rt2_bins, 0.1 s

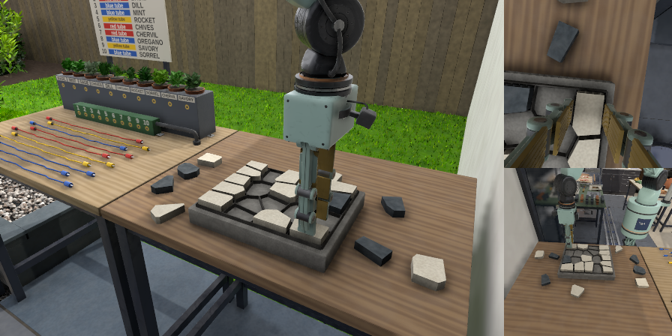R 516 -628 95, 0 0 -100, -100 3 0, 47. Camera -16 -826 472, 76 48 -44, 53 -85 -2

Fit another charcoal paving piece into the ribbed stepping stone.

0 134 118 132 128 129 120 191
